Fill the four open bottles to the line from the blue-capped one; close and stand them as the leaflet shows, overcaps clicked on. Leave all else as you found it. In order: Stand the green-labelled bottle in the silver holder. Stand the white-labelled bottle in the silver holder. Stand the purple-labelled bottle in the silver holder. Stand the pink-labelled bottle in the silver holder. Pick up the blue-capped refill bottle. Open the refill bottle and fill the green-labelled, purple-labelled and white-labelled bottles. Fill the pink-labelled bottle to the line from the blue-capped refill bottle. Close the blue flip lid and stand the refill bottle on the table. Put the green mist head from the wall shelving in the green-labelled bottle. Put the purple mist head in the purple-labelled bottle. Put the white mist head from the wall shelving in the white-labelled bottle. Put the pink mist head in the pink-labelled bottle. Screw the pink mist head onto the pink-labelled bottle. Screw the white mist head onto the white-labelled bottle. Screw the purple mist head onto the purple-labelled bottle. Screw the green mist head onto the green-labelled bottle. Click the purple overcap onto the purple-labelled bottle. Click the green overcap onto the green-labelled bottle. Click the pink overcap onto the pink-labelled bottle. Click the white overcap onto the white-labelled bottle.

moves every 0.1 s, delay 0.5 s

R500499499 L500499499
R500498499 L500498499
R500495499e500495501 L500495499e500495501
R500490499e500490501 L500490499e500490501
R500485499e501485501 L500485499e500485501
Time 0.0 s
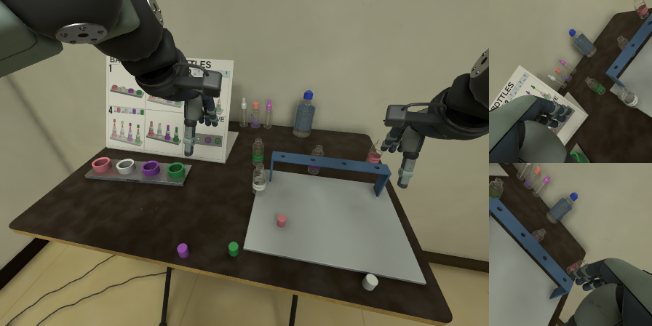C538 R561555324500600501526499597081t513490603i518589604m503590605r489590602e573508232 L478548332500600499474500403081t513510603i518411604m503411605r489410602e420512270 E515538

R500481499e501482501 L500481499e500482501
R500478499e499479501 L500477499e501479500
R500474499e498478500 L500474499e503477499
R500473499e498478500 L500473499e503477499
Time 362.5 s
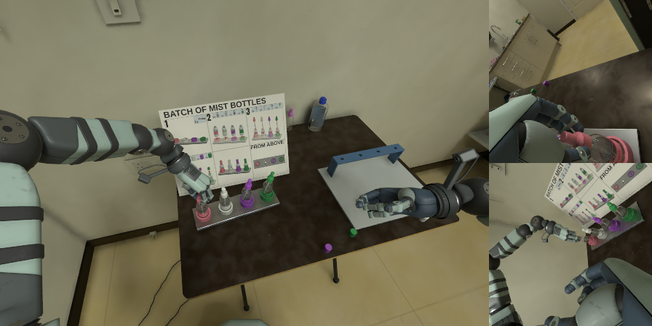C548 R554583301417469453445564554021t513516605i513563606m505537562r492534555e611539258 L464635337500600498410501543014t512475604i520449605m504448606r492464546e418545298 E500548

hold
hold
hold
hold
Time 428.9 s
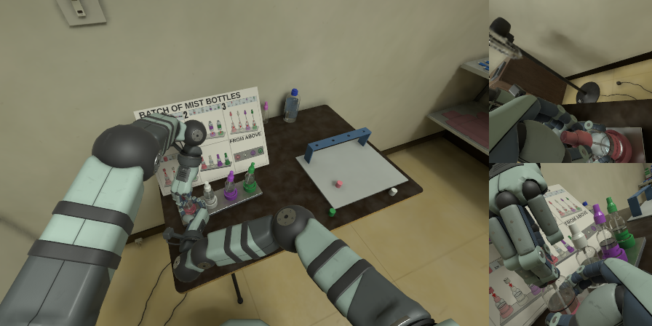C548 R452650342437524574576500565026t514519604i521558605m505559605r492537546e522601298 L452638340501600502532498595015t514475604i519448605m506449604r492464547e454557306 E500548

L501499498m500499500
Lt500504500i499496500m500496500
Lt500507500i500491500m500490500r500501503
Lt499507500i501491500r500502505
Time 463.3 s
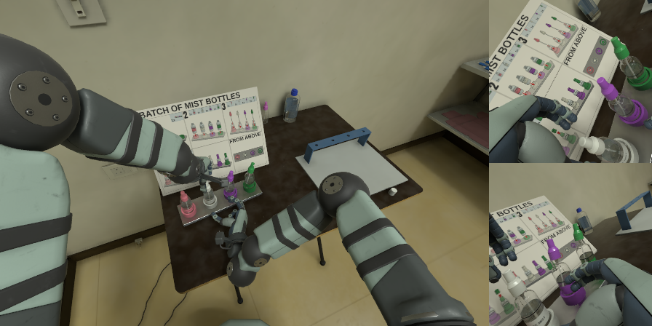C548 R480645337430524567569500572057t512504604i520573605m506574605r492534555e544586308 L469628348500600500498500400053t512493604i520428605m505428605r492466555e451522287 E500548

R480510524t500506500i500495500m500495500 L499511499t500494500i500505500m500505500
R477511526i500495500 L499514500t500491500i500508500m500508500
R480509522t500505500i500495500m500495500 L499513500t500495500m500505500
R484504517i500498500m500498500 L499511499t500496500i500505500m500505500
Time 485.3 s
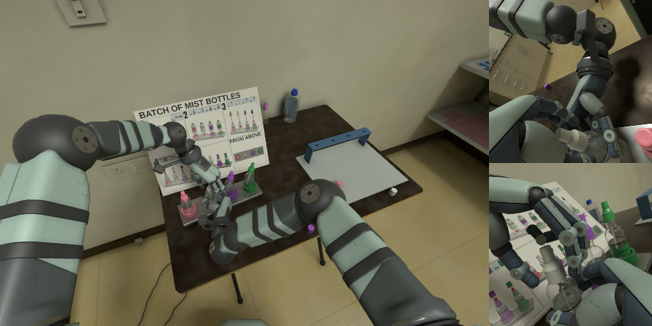C548 R468650351430524567569500572022t514521605i520554605m504557605r492536547e534589305 L470638348500600500407500536036t513485605i520436605m506436605r492466555e431550304 E500548

L501499500501454500500
L502498500501454500500
L502498500501454500500
L502499499501454500500
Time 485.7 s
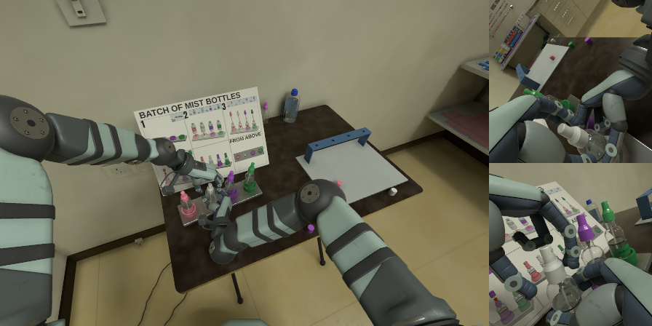C548 R468650351430524567569500572022t514521605i520554605m504557605r492536547e534589305 L469639348500600500406500467036t513485605i520436605m506436605r492466555e426539298 E500548

L502499499501460500500
L501499500501479500500
hold
L500500499500499500500
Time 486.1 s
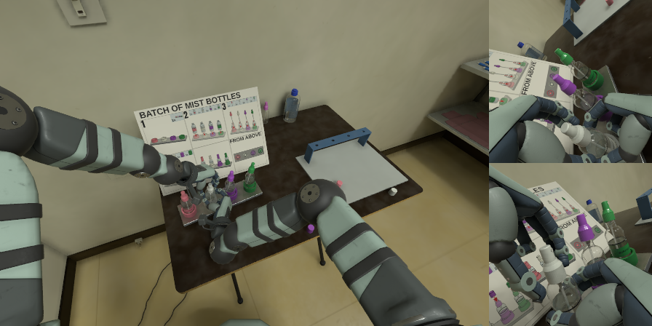C548 R468650351430524567569500572022t514521605i520554605m504557605r492536547e534589306 L469638348500600499448499414036t513485605i520436605m506436605r492466555e429533295 E500548

L501499499
hold
hold
hold
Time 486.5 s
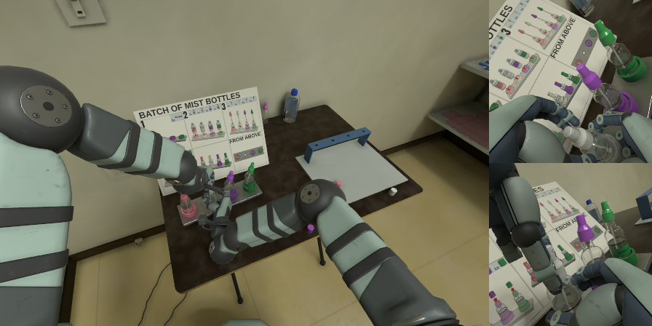C548 R468650351430524567569500572022t515521605i520554605m504557605r492536547e534589306 L469638348500600500499500400036t513485605i520436605m506436605r492466555e442531296 E500548

hold
hold
hold
hold
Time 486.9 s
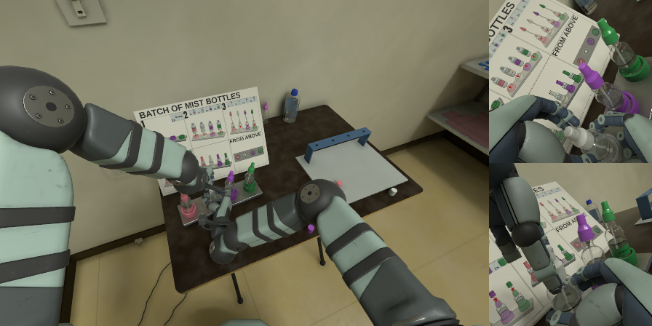C548 R468650351430524567569500572022t515521605i520555605m504557605r492536547e534589306 L469638348500600500499500400036t513485605i520436605m506436605r492466555e442531296 E500548

hold
hold
hold
hold
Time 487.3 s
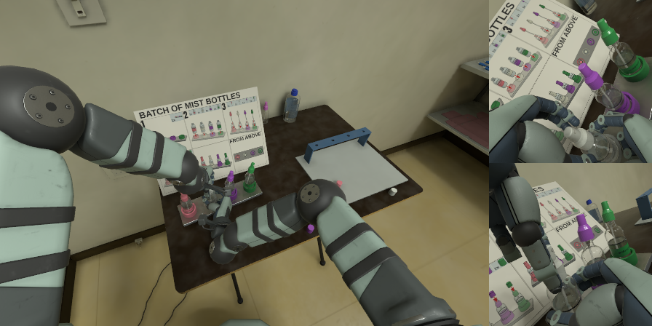C548 R468650351430524567569500572022t515521605i520555605m504557605r492536547e534589306 L469638348500600500499500400036t513485605i520436605m506436605r492466555e442531296 E500548

hold
hold
hold
hold
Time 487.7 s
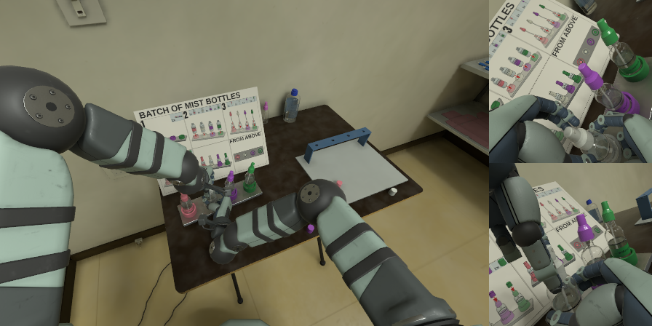C548 R468650351430524567569500572022t515521605i520554605m504557605r492536547e534589306 L469638348500600500499500400036t513485605i520436605m506436605r492466555e442531296 E500548

hold
hold
L502500499
L503500498
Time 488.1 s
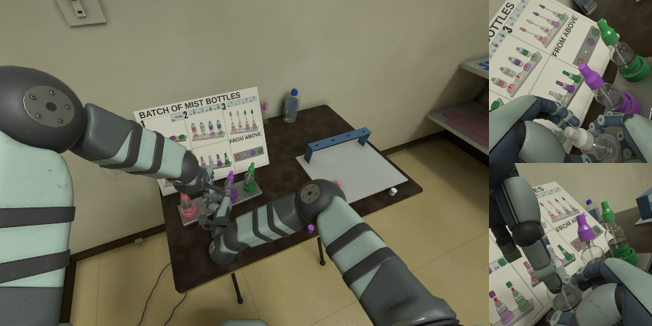C548 R468650351430524567569500572022t515521605i520554605m504557605r492536547e534589306 L469638348500600500499500400036t513485605i520436605m506436605r492466555e442531296 E500548

L503500499
hold
hold
hold
